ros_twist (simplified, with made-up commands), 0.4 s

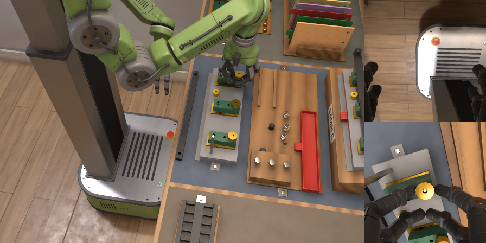R 394 -39 891, 0 0 -100, 97 -26 0, 24, tips 18 -20 147, 18 21 146, -18 8 142, -18 -8 142. L 126 179 602, 0 0 -100, 0 -100 0, 126, tips 18 74 147, 18 -74 147, -18 -74 147, -18 74 147. Base. Camera 357 -750 1692, -10 55 -83, 99 17 -1

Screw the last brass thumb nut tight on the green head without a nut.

right_twist: {linear: {x: 0.002, y: 0.001, z: 0.002}, angular: {x: 0.00, y: 0.00, z: 0.04}}
right_gripper: {position: 0.031}
right_thumb: {thumb_x: 0.000, thumb_y: -0.009, thumb_z: 0.002}
right_index: {index_x: 0.000, index_y: 0.006, index_z: 0.000}
right_middle: {middle_x: 0.000, middle_y: 0.034, middle_z: 0.010}
right_ring: {ring_x: 0.000, ring_y: -0.030, ring_z: 0.008}
left_twist: {linear: {x: 0.000, y: 0.000, z: 0.000}, angular: {x: 0.00, y: 0.00, z: 0.00}}
left_gripper: {position: 0.126}
left_thumb: {thumb_x: 0.000, thumb_y: 0.000, thumb_z: 0.000}
left_index: {index_x: 0.000, index_y: 0.000, index_z: 0.000}
left_middle: {middle_x: 0.000, middle_y: 0.000, middle_z: 0.000}
left_ring: {ring_x: 0.000, ring_y: 0.000, ring_z: 0.000}
cmd_vel: {linear: {x: 0.000, y: 0.000}, angular: {z: 0.000}}
